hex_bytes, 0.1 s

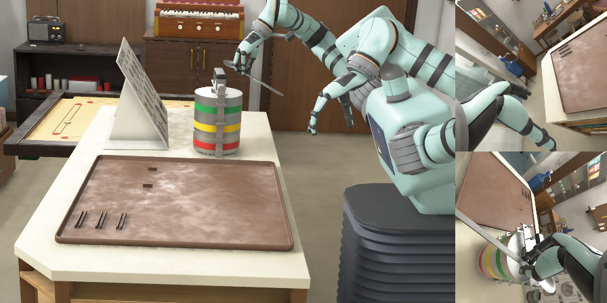R 64 401 1896, -15 97 21, -73 4 -68, 6, tips 13 27 105, 21 44 106, 5 47 105. L 227 372 1265, 0 100 0, 86 0 52, 81, tips 13 10 103, 18 -89 104, 3 -90 105. Base. Camera 640, 2 33 95, 100 -5 0

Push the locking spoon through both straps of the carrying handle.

6D87B97F182D7B58BEFFF800800800800800800800800800800800800800800800000800800800800800800800800800800800800
